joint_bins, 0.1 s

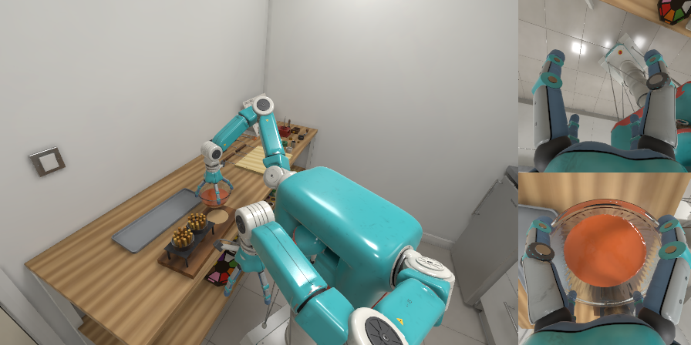R joints 39 140 -56 133 -60 60 110, 224 -502 983, -1 0 -100, 21 98 -1, 126, tips 0 -82 117, 84 0 116, 0 80 118, -79 0 118. L joints 106 29 -66 99 -72 97 4, 354 -6 1067, 0 0 -100, 0 -100 0, 126, tips 0 73 123, 73 0 123, 0 -73 123, -73 0 123. Torso joints 407. Base. Camera 582 296 1638, -52 -67 -53, -81 58 6

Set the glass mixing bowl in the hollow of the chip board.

124 121 136 134 122 127 143 255 128 128 128 128 128 128 128 128 128 127 128 128 128 128 128 128 128 128 128 255 128 128 128 128 128 128 128 128 128 128 128 128 128 128 128 128
